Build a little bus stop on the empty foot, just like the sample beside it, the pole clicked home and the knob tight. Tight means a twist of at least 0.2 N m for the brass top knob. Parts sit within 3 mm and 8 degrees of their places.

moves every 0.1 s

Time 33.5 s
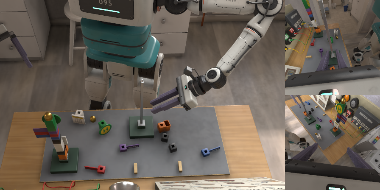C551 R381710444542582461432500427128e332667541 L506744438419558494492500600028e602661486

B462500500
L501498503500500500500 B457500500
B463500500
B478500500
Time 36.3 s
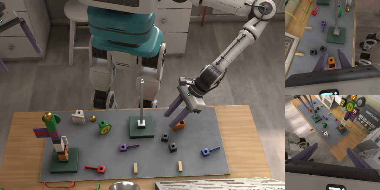C551 R385710461542582461432500427128e336667559 L523765436450584481466500594044e604675497

hold
L497512499500499500500
L493523497500498500500
L493524498
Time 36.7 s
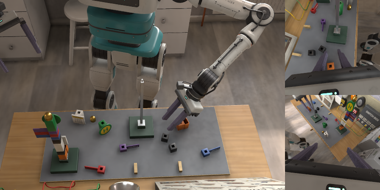C551 R385710461542582461432500427128e336667559 L521772435450584481464500593044e603680495

L495517498500499500478
L497509499500500500500
L500504500
hold
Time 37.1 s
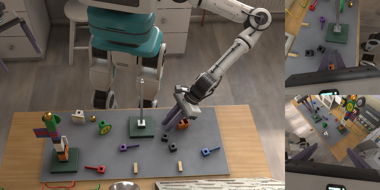C551 R385710461542582461432500427128e336667559 L521775435450584481464500593022e602684494

hold
hold
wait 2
L503490501
L506480500
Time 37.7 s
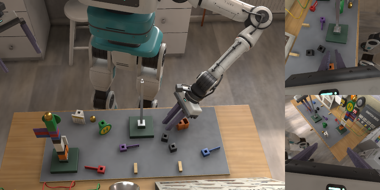C551 R385710461542582461432500427128e336667559 L521774435450584481464500593022e603682495

L507481496501502499500
L506489491502504498505
L503498483501506496500
L501503478501507496512
